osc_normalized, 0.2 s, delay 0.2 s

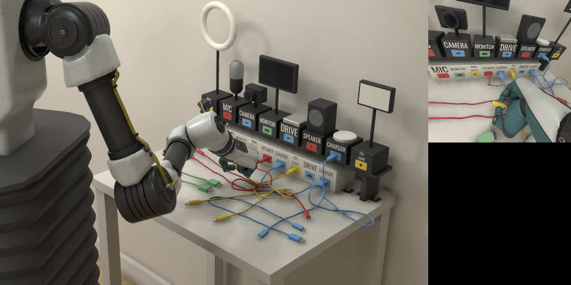R 432 -397 36, 40 21 -89, 49 -87 1, 1, tips 18 34 106, 19 54 108, 7 45 63, -10 43 56, -22 42 51. Base. Camera -1090 -732 809, 88 23 -41, 26 -97 1

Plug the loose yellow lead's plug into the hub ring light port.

[0.053, 0.018, 0.000, 0.004, -0.012, -0.203, 1.00, 0.000, 0.000, 0.000, 0.000, 0.000, 0.000, 0.000, 0.000, 0.000, 0.000, 0.000, 0.000, 0.000, 0.000, 0.000, 0.000, 0.000, 0.000]
